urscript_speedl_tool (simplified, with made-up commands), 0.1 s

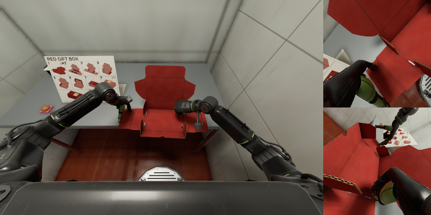R 111 563 372, 3 95 32, -95 -7 30, 0, tips 15 36 124, 22 48 124, 5 48 125, -10 43 56, -22 42 51. L -225 558 354, -9 93 -37, -22 -38 -90, 96, tips 15 12 123, 24 -105 125, 6 -106 125, -9 -41 66, -21 -39 60. Base. Head 0 54. Camera 1406, 0 81 59, 100 0 0

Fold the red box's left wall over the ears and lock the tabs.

right: speedl(in_tool([0.000, 0.000, 0.000, 0.00, 0.00, 0.00]), a=5)
right: rq_move(255)
right: set_thumb([0.000, 0.000, 0.000])
right: set_index([0.000, 0.000, 0.000])
right: set_middle([0.000, 0.000, 0.000])
right: set_ring([0.000, 0.000, 0.000])
right: set_little([0.000, 0.000, 0.000])
left: speedl(in_tool([0.008, 0.005, 0.011, 0.00, 0.00, 0.00]), a=5)
left: rq_move(1)
left: set_thumb([0.000, 0.000, 0.000])
left: set_index([0.000, 0.000, 0.000])
left: set_middle([0.000, 0.000, 0.000])
left: set_ring([0.000, 0.000, 0.000])
left: set_little([0.000, 0.000, 0.000])
set_base([0.000, 0.000, 0.00])
set_head([0.00, 0.00])
